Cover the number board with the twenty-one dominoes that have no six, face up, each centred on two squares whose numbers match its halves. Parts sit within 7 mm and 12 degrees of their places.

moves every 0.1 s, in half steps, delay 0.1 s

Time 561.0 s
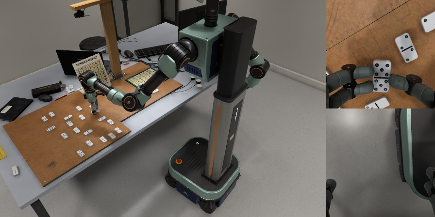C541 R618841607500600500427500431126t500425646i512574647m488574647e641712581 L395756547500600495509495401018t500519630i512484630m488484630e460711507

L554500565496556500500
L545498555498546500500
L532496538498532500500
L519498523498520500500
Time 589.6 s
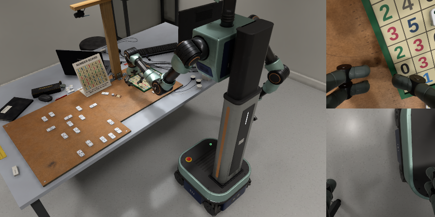C541 R645841593500600500416500445126t500425646i512574647m488574647e663712563 L447756612500600500595500531027t500523630i512479631m488479631e495719553

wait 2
B498503504
B494511515
B488521530
B481532546
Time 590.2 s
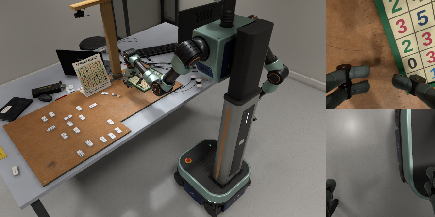C541 R641842592499600499419499441126t500425646i512574647m488574647e660712562 L442756602500600499593500536027t500523630i512479631m488479631e493719544

B475541558
B471546566
B470548568
B469548570
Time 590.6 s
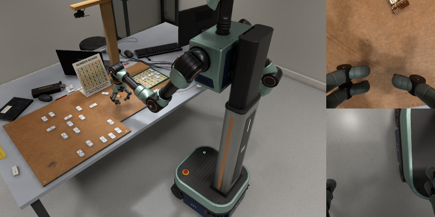C541 R624841579500600500432500427126t500425646i512574647m488574647e649711555 L427756551501600500585500553027t500523630i512479631m488479631e488719505

B471545566
B476538556
B481531545
B488521531
